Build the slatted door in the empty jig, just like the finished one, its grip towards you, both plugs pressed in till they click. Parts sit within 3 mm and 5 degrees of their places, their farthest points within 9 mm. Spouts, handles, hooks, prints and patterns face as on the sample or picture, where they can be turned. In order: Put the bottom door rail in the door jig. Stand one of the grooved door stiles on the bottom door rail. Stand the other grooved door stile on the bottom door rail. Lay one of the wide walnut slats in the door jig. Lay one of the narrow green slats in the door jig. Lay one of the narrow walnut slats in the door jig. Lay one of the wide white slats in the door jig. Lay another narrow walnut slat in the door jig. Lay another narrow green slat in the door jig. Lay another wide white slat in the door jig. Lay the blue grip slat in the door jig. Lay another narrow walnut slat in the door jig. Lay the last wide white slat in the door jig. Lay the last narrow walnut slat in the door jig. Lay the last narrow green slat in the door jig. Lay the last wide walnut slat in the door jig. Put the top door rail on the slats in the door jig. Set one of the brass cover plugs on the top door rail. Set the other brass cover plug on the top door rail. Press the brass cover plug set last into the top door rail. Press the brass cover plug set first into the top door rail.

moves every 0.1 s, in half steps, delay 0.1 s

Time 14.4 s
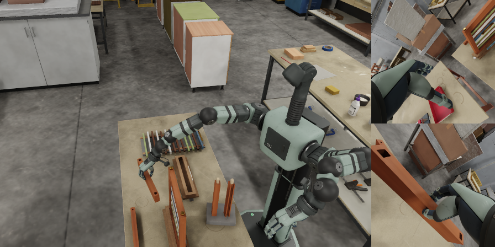C537 R454799527503600503409504459021t513521604i520555605m506556605r491536547e533712554 L581707391500600500598500522081t513510603i518411604m503411605r489410602e658673438

R545548571504524483500
R557544571504522487500
R567536568503520492500
R575528565501518494500
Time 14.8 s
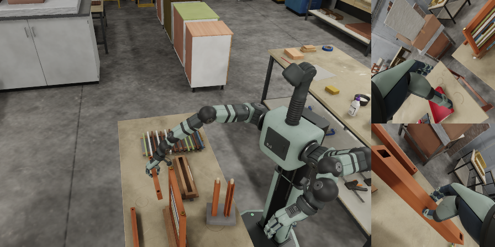C537 R464811544516599504404517478021t513522604i520555605m506556605r491536547e533711556 L581707392500600500598500522081t513510603i518411604m503411605r489410602e658673438

R582522562500514498500
R584518558500510500500
R584516558
R582514556e501488508
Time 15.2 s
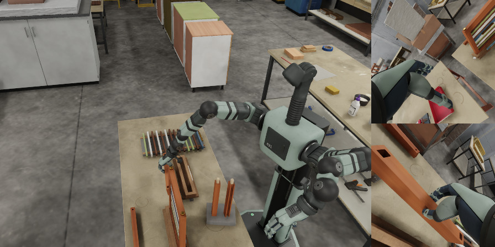C537 R479816556518598503402519488021t513522604i520555605m506556605r491536547e534704558 L581707392500600500598500522081t513510603i518411604m503411605r489410602e658673438

R584512556500492498500
R581510552500486498500
R570520546500486500500
R551530536500488500500
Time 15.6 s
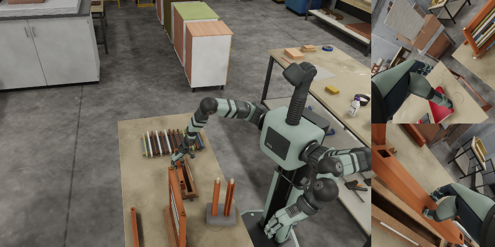C537 R499819570519598504403519484021t513522604i520555605m506556605r491536547e533702562 L581707392500600500598500522081t513510603i518411604m503411605r489410602e658673437

R529534523
R513532508500496500500
R504518501500498500500
hold
